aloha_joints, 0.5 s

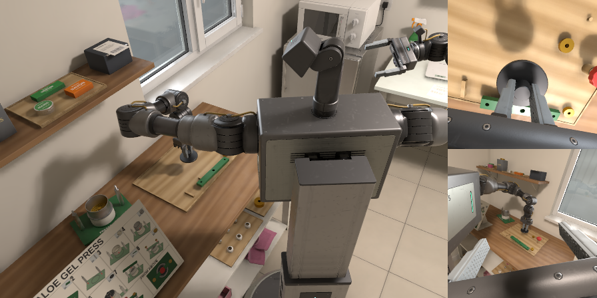R joints 49 66 -7 126 -47 49 -107, 375 -235 556, -4 99 -15, 92 10 38, 110. L joints 73 68 -88 105 -77 -10 6, 425 474 116, 1 0 -100, 87 -49 1, 23. Torso joints 847. Base. Camera -723 218 1156, 74 6 -66, 2 -100 -7
[1.273, 1.191, -1.539, 1.839, -1.350, -0.179, 0.112, 0.21, 0.847, 1.153, -0.117, 2.197, -0.821, 0.861, -1.865, 1.00, 0.847, 0.000, 0.000, 0.000]

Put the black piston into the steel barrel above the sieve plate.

[1.293, 1.565, -1.473, 2.028, -1.274, -0.103, 0.026, 0.15, 0.843, 1.155, -0.116, 2.195, -0.821, 0.863, -1.868, 1.00, 0.847, 0.000, 0.000, 0.000]
